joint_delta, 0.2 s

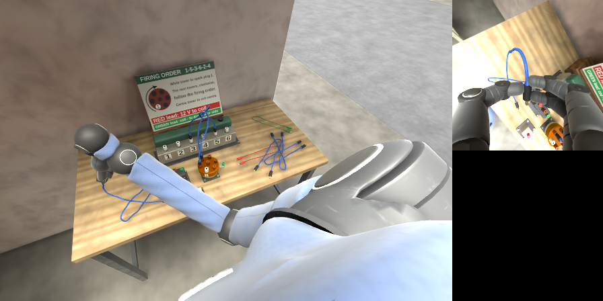R joints 20 1 -28 119 -2 -114 81, 726 2 280, 42 2 -91, 57 -78 25, 7, tips 0 -17 158, 15 9 161, -15 16 159. Torso joints 938. Base. Head -38 50. Camera 117 -51 900, 50 -40 -77, -62 -78 0

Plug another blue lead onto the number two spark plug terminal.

R532501494506499523519493t500509495i500491495m500492497 B500500500
